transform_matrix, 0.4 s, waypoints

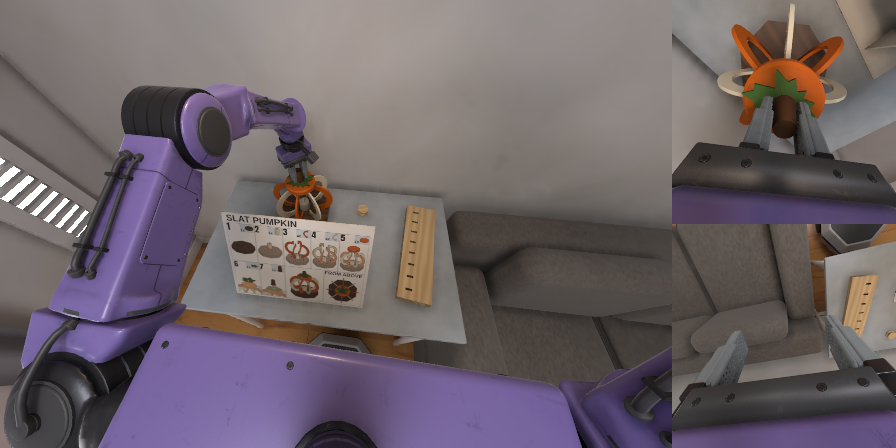R 260 -560 520, 0 0 -100, 0 100 0, 94. L 629 205 216, 0 0 -100, -66 75 0, 28. Base. Head 8 58. Camera 116 9 764, 53 7 -85, 14 -99 0
right matrix: -1.000 0.000 0.002 0.260 0.000 1.000 0.001 -0.560 -0.002 0.001 -1.000 0.520; gripper: 0.094
left matrix: -0.750 -0.661 0.002 0.629 -0.661 0.750 0.001 0.205 -0.003 -0.001 -1.000 0.216; gripper: 0.028
base: 0.000 0.000 0.000
head: 0.138 1.013

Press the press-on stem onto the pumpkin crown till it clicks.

right matrix: -1.000 0.000 0.000 0.262 0.000 1.000 0.000 -0.559 0.000 0.000 -1.000 0.521
left matrix: -0.750 -0.661 0.001 0.629 -0.661 0.750 0.001 0.205 -0.001 0.001 -1.000 0.216; gripper: 0.048
